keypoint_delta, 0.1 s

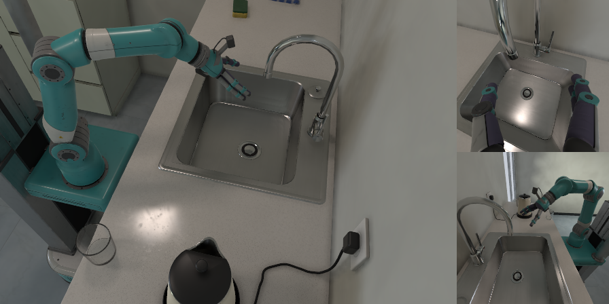R 63 633 705, 78 62 14, 17 1 -99, 106, tips 0 -62 123, 10 62 123, -10 62 124. Camera 1791, 4 81 59, 100 -5 0

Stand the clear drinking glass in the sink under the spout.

R467505465504511484483509482t500499500i500500500m500501500
